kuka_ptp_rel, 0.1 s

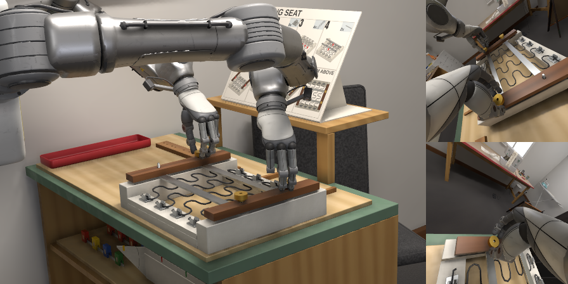R joints 84 32 -96 57 -88 104 -17, 645 -186 111, 0 1 -100, -55 -84 0, 30, tips 15 27 134, 26 74 136, 7 74 135, -11 44 71. L joints 88 51 -119 79 -17 36 89, 648 136 110, -1 1 -100, -6 100 1, 30, tips 15 -27 134, 26 -74 135, 7 -73 135, -11 -43 71. Torso joints 752. Base. Camera -288 -1266 592, 55 79 -26, 81 -58 -5

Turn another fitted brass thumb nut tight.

R: PTP_REL {A1 1.25, A2 1.71, A3 -1.31, A4 5.99, A5 -4.39, A6 -3.62, A7 -6.36}
R: GRIP(30.2)
L: PTP_REL {A1 3.55, A2 -0.15, A3 -5.13, A4 5.20, A5 1.39, A6 -11.18, A7 10.10}
L: GRIP(29.6)
